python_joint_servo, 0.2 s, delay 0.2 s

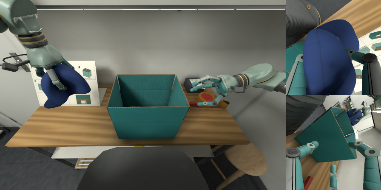R joints 90 72 -94 98 -45 77 136, 444 -242 1045, -1 93 -38, 87 20 46, 88, tips 0 -52 146, 45 26 146, -45 26 146. L joints 130 55 -111 103 -108 121 92, 443 329 1103, 0 1 -100, 3 100 1, 51, tips 0 40 146, 26 -15 146, -26 -15 147. Torso joints 329. Base. Head 0 45. Camera 107 0 1367, 71 0 -71, 0 -100 0
right.servo_j([1.578, 1.261, -1.632, 1.718, -0.788, 1.339, 2.367])
right.gripper.move(0.088)
right.move_thumb(0.000, -0.052, 0.146)
right.move_index(0.045, 0.026, 0.146)
right.move_middle(-0.045, 0.026, 0.146)
left.servo_j([2.263, 0.966, -1.935, 1.793, -1.880, 2.105, 1.603])
left.gripper.move(0.051)
left.move_thumb(0.000, 0.040, 0.146)
left.move_index(0.026, -0.015, 0.146)
left.move_middle(-0.026, -0.015, 0.147)
torso.move(0.329)
base.move(0.000, 0.000, 0.000)
head.move(0.000, 0.780)

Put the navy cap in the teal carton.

right.servo_j([1.579, 1.262, -1.632, 1.718, -0.788, 1.340, 2.367])
right.gripper.move(0.089)
left.servo_j([2.272, 0.710, -1.797, 1.736, -1.756, 2.135, 1.800])
left.gripper.move(0.049)
left.move_thumb(0.000, 0.038, 0.146)
left.move_middle(-0.025, -0.015, 0.147)
head.move(-0.002, 0.780)
